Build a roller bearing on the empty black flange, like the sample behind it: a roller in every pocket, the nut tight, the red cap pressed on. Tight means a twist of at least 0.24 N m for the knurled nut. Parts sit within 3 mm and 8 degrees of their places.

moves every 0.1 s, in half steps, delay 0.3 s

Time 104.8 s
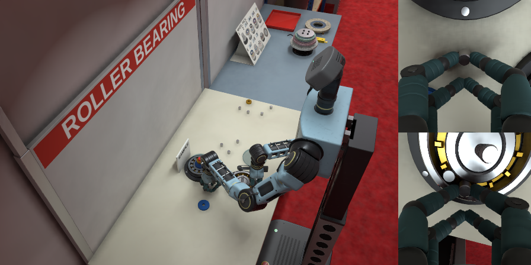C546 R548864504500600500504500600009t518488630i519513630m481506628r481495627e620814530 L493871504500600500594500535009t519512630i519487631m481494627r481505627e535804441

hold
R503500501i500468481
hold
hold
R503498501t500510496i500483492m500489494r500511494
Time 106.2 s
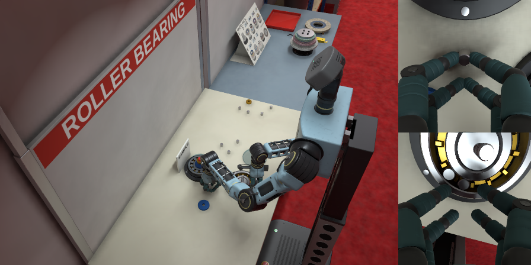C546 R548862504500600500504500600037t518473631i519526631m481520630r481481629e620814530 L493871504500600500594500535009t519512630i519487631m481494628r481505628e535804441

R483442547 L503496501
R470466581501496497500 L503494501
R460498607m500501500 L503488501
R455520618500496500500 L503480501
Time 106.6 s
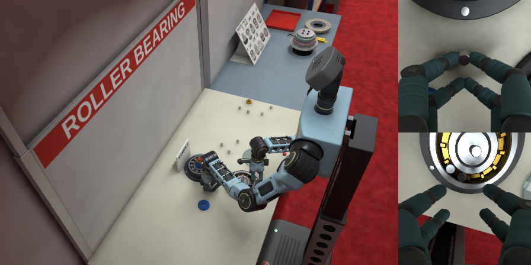C546 R547851506499600500503500600044t518471631i519530631m481529631r481471631e618814531 L493871504500600500594500535009t519512630i519487631m481494628r481505628e535804441

R454534619500496500500e473502562 L504468500500504500500
R454540620e470498572 L510456498500508500500
R454540620501496502500e468494571 L527446492500510500500
R454540620501496502500e469492564 L551440486500512500500
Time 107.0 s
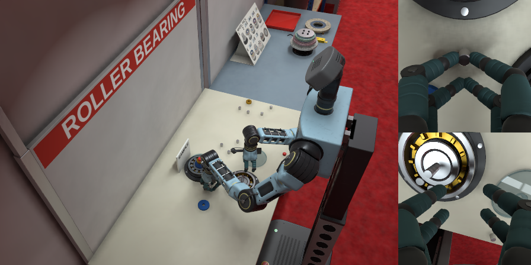C546 R540851523500600500501500600044t518471631i519530631m481530631r481470631e613815537 L493869504500600500594500535009t519512630i519487631m481494628r481505628e535804441

R456540615501496502500e468490556 L578452479500514500500
R460538607501496502500 L600470474499514498500
R465532594 L611486469499514498500
R471526578501496502500 L615494469499514498500
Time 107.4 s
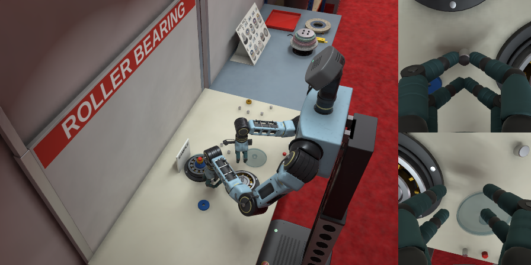C546 R533857541501600500499500600044t518471631i519530631m481530631r481470631e608814548 L497861503499600500595501530009t519512630i519487631m481494628r481505628e536804436

R477520562 L612496471499514498500
R483516547 L605498471499514498500
R492510527501498502500 L594502474499514498500e528504464
R497504512 L580508478499514498500
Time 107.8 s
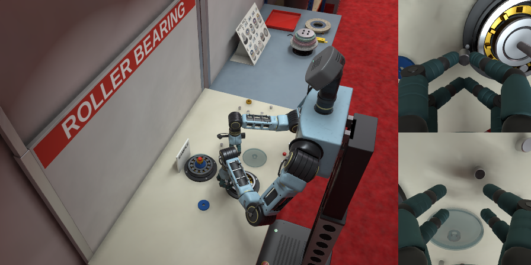C546 R526864559501600500497500600044t518471631i519530631m481530631r481470631e603812555 L516857498499600501598501521009t519512630i519487631m481494628r481505628e542807427

L559514485499512498500
L537518490499510498500
L519516494
Lt500483492i500529483
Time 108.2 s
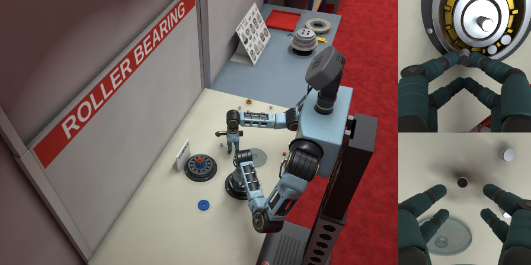C546 R524865564501600500496500600044t518471631i519530631m481530631r481470631e600811558 L530857494499600501599501514009t519512630i519487631m481494628r481505628e548808419

hold
hold
hold
R501512497t500511500i500488500m500488500r500511500 L503502501
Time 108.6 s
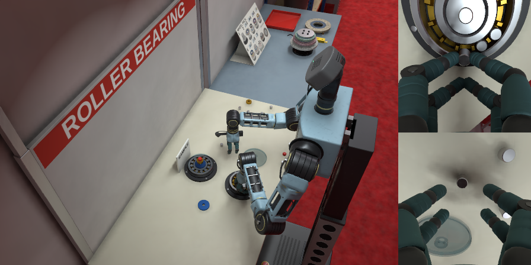C546 R524866564500600500496500600044t518471631i519530631m481530631r481470631e600811558 L534860493500600500600500510009t519512630i519487631m481494628r481505628e549808418

R500526496 L503506503
R500530496t500511500i500488500m500488500r500511500 L502510504
R501526497t500510500i500489500m500489500r500511500 L502512504
R501516497t500502500i500495499m500495499r500504499 L503514501
Rt500509497i500485494m500485494r500515495 L502512499
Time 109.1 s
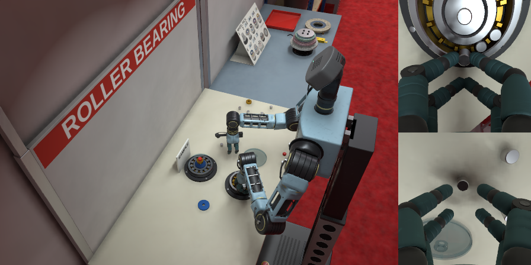C546 R524868564501600500496500600025t518480631i519521631m481521631r481479631e600811558 L535861493500600500600500510009t519512630i519487631m481494628r481505628e549808418

Rt500501499i500498499m500498499r500501499
R502500499t500510497i500487495m500488495r500512496 L502504499
Rt500517492i500476488m500481490r500519490
Rt500521490i500470483m500475485r500525486
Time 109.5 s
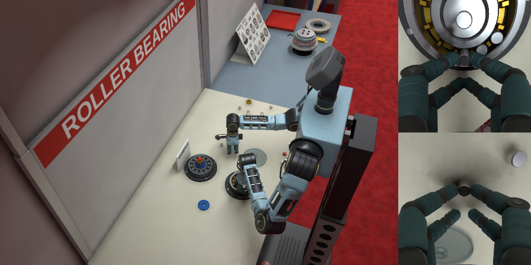C546 R524871563500600500496500600012t518486630i519513630m481510629r481489629e600811557 L535863493500600500600500510009t518512630i519487630m481494628r481505628e550809418

Ri500470483
Rm500479487
Lt500491497i500516493m500510495r500490495
R502496499 Lt499500500i500501500m500499500r500499500
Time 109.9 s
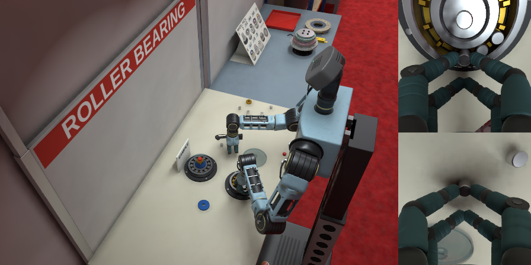C546 R524871563500600500496500600010t518488630i519513630m481504627r481494627e600811557 L535863493500600500600500510009t519512630i519487630m481494628r481505628e550809418

R502490499 L502498499t500502500i500498500m500498500r500502500
R502484499 L502496499t500504500i500496500m500496500r500504500
R504474498 L502492499t501510500i500490500m500489501r500513501
R505460496500498500500 L502486499t500513500i500487500m500485502r500516502
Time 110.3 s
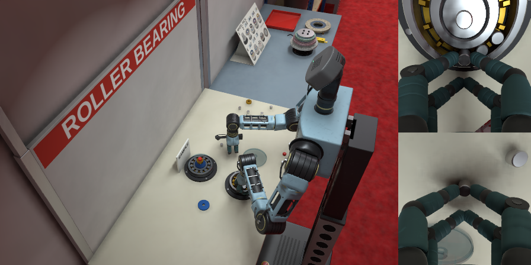C546 R524871563500600500496500600010t518488630i519513630m481504627r481494627e600811557 L535863493500600500600500510012t518514631i519486631m481493628r481506628e550809418

R510448483 L502474499t500509500i500491500m500486502r500515502
R522440460500496500500 L502460499i500496500m500490502r500510502
R534448433500496500500 L490452493r500506501
R547464407500496500500 L471454480
